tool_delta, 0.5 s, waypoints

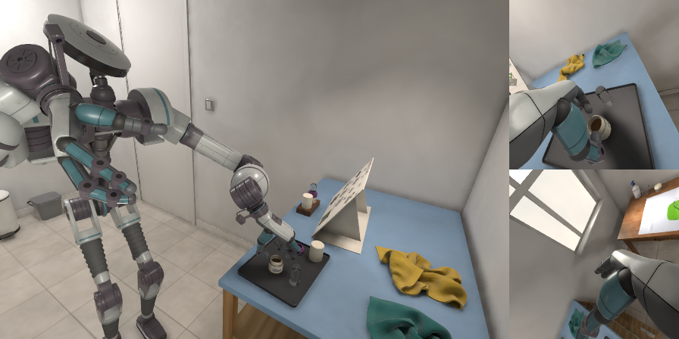R -175 144 399, 94 34 9, -7 43 -90, 119, tips 21 -14 152, 30 130 154, 6 130 155. L 106 594 697, 1 100 0, -99 1 14, 28, tips 24 -25 134, 25 -91 136, 9 -54 92. Camera 640, 2 37 93, 100 -5 0

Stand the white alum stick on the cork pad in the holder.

L500483469504527491499t500500500i500500500m500500500
